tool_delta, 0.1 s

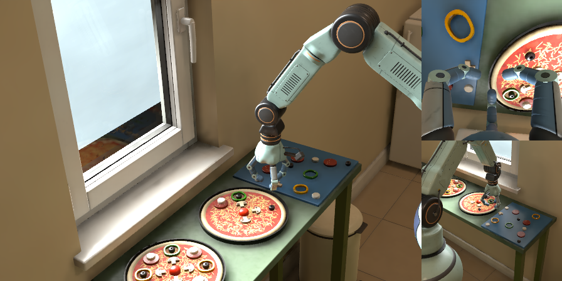R 128 1043 1540, -1 100 0, -81 0 -59, 41, tips 0 -29 133, 25 14 133, -25 15 132. Base. Camera 1097, -3 50 87, 100 5 0

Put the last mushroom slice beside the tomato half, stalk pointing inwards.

R484464509500500505501t500500500i500500500m500500500 B500500500
